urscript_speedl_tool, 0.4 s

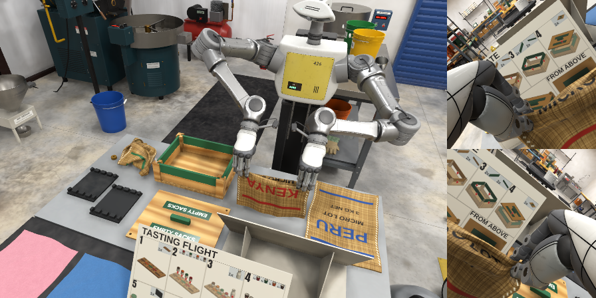R 91 695 794, -6 99 -16, -33 -17 -93, 0, tips 17 41 134, 27 56 136, 6 56 137, -11 51 132. L 282 694 730, -6 98 -16, 33 17 93, 1, tips 16 -37 135, 25 -53 135, 6 -56 138, -11 -52 132. Base. Camera 918, 1 60 80, 100 -2 0

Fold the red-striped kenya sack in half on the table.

speedl(in_tool([0.000, 0.000, 0.000, 0.00, 0.00, 0.00]), a=5) # right
rq_move(255) # right
set_thumb([0.000, 0.000, 0.000]) # right
set_index([0.000, 0.000, 0.000]) # right
set_middle([0.000, 0.000, 0.000]) # right
set_ring([0.000, 0.000, 0.000]) # right
speedl(in_tool([0.000, 0.000, 0.000, 0.00, 0.00, 0.00]), a=5) # left
rq_move(255) # left
set_thumb([0.000, 0.000, 0.000]) # left
set_index([0.000, 0.000, 0.000]) # left
set_middle([0.000, 0.000, 0.000]) # left
set_ring([0.000, 0.000, 0.000]) # left
set_base([0.000, 0.000, 0.000])
